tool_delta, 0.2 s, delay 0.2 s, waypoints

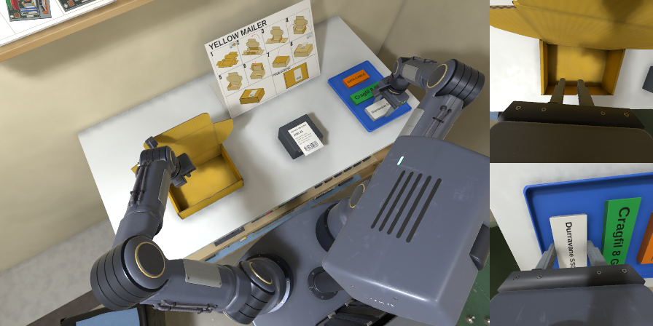R 495 1059 687, 0 100 0, -48 0 88, 57. L -222 909 352, 4 98 20, 86 -14 49, 24. Base. Camera 1078, -3 92 40, 100 3 0

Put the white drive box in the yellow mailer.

R502500464499501501490 L500498499 B500499500
